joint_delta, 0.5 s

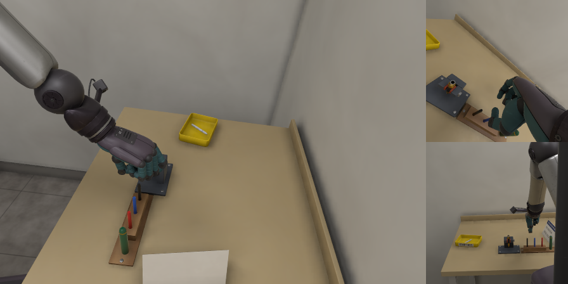R joints -32 31 -31 116 12 -2 11, 558 19 119, 8 -3 -100, 97 -23 9, 12, tips 18 28 107, 18 66 108, 6 44 74, -10 40 66, -21 39 60. Torso joints 729. Camera 566 -447 582, 23 76 -61, 97 -20 12

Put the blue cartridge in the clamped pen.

R630560612536470378511501t500500500i500500500m500500500r500500500l500500500
